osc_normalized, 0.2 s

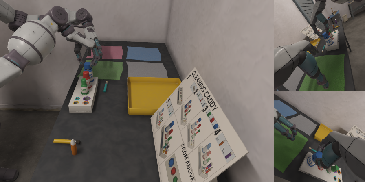R 687 112 145, 1 1 -100, 100 -1 1, 29, tips 21 31 153, 30 81 154, 5 80 154. L 684 320 97, 14 -22 -97, -48 84 -26, 119, tips 21 14 152, 30 -130 154, 6 -130 154. Base. Camera 881 -876 611, 6 84 -54, 100 -3 6

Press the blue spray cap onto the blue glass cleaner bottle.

[0.000, 0.000, -0.023, 0.000, 0.000, 0.000, 0.76, 0.000, 0.000, 0.000, 0.000, 0.000, 0.000, 0.000, 0.000, 0.000, 0.000, 0.000, 0.000, 0.000, 0.000, 0.000, -1.00, 0.000, 0.000, 0.000, 0.000, 0.000, 0.000, 0.000, 0.000, 0.000, 0.000, 0.000, 0.000]
